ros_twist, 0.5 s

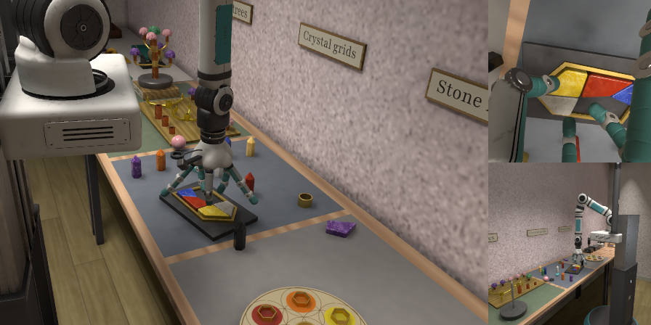R 354 168 883, 0 0 -100, 36 93 0, 50, tips 0 -33 146, 110 -36 132, 19 27 147, -20 26 147, -109 -35 133. Base. Camera 104 -775 1480, 29 84 -46, 95 -30 6

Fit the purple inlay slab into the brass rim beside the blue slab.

twist: {linear: {x: 0.010, y: -0.004, z: 0.010}, angular: {x: 0.00, y: 0.00, z: 0.02}}
gripper: {position: 0.057}
thumb: {thumb_x: 0.000, thumb_y: -0.011, thumb_z: 0.002}
index: {index_x: 0.000, index_y: 0.000, index_z: 0.000}
middle: {middle_x: 0.006, middle_y: 0.007, middle_z: 0.000}
ring: {ring_x: -0.004, ring_y: 0.009, ring_z: 0.000}
little: {little_x: 0.002, little_y: 0.000, little_z: 0.002}
cmd_vel: {linear: {x: 0.000, y: 0.000}, angular: {z: 0.000}}
